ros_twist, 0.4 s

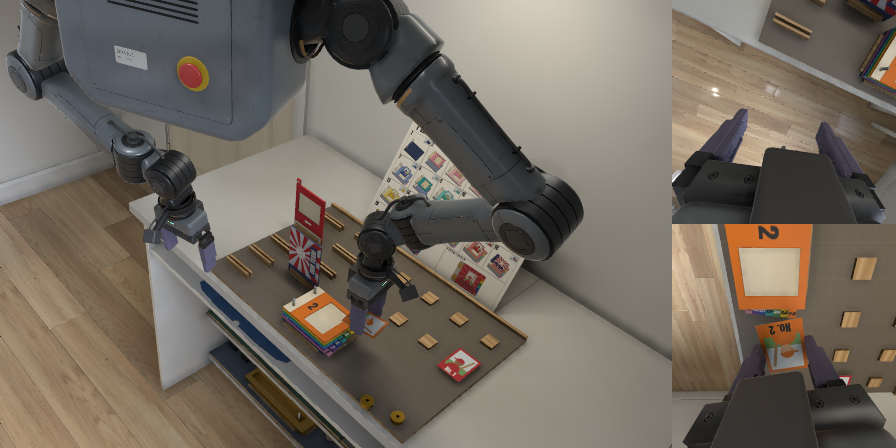R 137 -282 106, 0 1 -100, 97 -26 0, 55. L 93 84 165, 17 -3 -99, -22 -98 -1, 94. Base. Camera -803 -502 1053, 76 24 -60, 36 -93 8

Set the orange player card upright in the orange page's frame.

right_twist: {linear: {x: 0.014, y: 0.124, z: 0.017}, angular: {x: -0.01, y: -0.01, z: 1.81}}
right_gripper: {position: 0.045}
left_twist: {linear: {x: 0.000, y: 0.000, z: 0.000}, angular: {x: 0.00, y: 0.00, z: 0.00}}
left_gripper: {position: 0.094}
cmd_vel: {linear: {x: 0.000, y: 0.000}, angular: {z: 0.000}}
